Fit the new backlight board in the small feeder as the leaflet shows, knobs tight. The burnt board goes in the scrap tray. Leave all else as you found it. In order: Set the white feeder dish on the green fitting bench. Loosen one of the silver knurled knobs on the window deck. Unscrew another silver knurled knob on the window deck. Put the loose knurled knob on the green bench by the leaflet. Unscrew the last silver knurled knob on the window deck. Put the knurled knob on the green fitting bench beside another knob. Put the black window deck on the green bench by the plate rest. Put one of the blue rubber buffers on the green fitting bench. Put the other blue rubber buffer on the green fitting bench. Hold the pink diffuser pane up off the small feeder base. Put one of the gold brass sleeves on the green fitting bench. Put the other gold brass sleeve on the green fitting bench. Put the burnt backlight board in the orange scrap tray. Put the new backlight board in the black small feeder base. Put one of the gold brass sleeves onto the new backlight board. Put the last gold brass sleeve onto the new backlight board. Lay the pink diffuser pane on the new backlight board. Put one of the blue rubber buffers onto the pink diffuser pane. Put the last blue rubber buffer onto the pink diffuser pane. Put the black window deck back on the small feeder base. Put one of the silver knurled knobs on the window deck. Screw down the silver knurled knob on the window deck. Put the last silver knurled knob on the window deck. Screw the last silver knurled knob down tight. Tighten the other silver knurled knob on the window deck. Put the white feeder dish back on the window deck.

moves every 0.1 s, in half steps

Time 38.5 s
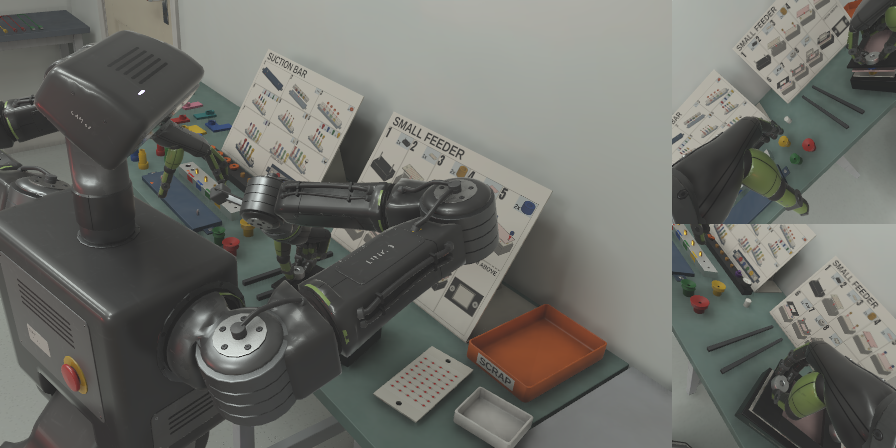C530 R484668492502600505550495586018t517531623i524564625m504563624r490542556l478541551e537605431 L431654540501600500408501461096t515512623i521394624m504394625r487393622l472396602e338622512

R504506502t502499500i500501500m499500500
Rt502497500i499503500m499502500
R503506501t502496500i500506500m499504500
Rt500490500i500511500m501511500r500499504l500500503
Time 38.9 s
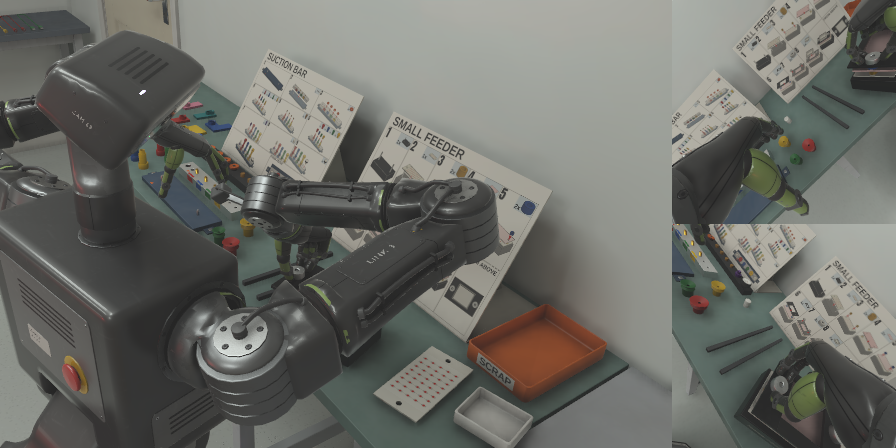C530 R484668493502600505550495586026t517527623i523569625m503566625r490542556l478541551e537605431 L432654540500600500408500461096t515512623i521394624m504394625r487393622l472396602e338622512

Rt499488501i500506500m502509500l500499503
Rt498488501m503506500r500499507l501498506
R500504496t498489502
R499494494t498489502r500499505l500500503e497488499
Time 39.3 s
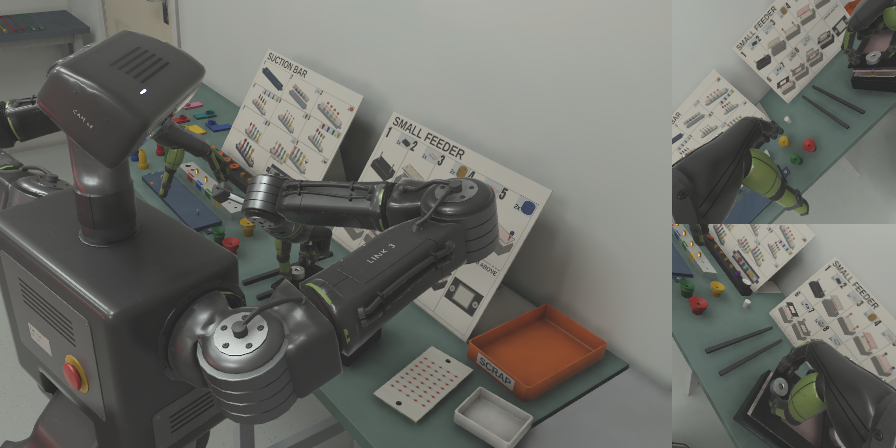C530 R485668493502600505550495586039t516520623i523574625m506574625r490541564l479539557e537605431 L432654540500600500408500461096t515512623i521394624m504394625r487393622l472396602e338622512

R502482492t497489502r500500502l500500502
R509464488500510500500t498495501r500500502
R522452479500526500500t500504500
R543462464500550500500t501507500m500500501l501500501
